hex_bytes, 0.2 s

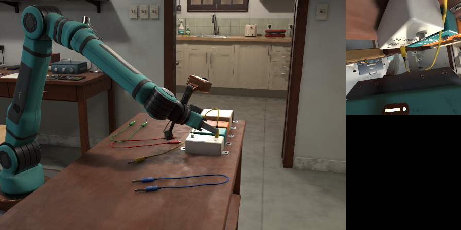R 132 371 1179, 76 50 41, -47 0 88, 23. Camera 452, 0 26 96, 100 0 0

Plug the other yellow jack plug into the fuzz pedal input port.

80E7FB6C67C29147D8B76
